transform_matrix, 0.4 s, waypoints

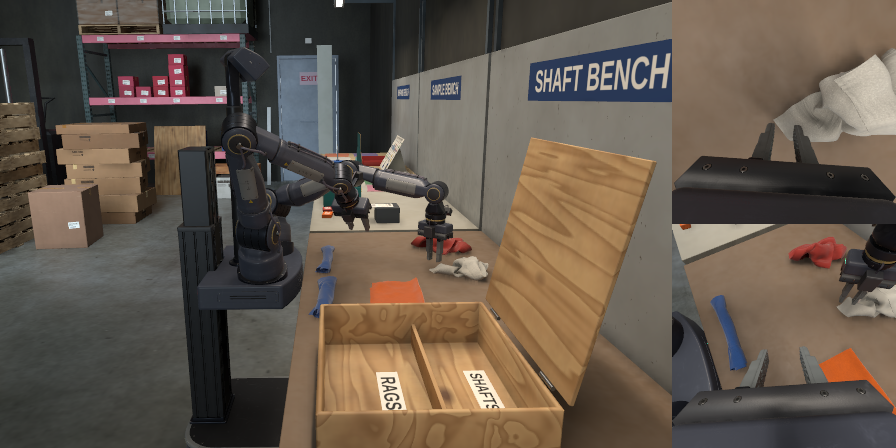R 371 -130 979, 27 58 -77, 91 -43 0, 44. L 631 -47 847, 0 0 -100, 71 -71 0, 26. Base. Camera 287 -1751 1374, 1 97 -23, 100 -1 -1
right matrix: 0.325 0.905 0.274 0.371 0.693 -0.425 0.583 -0.130 0.644 0.000 -0.765 0.979; gripper: 0.044
left matrix: 0.705 0.709 0.001 0.631 0.709 -0.705 0.004 -0.047 0.004 -0.002 -1.000 0.847; gripper: 0.026
base: 0.000 0.000 0.000

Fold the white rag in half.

left matrix: 0.705 0.709 0.002 0.633 0.709 -0.705 0.003 -0.051 0.004 -0.001 -1.000 0.814
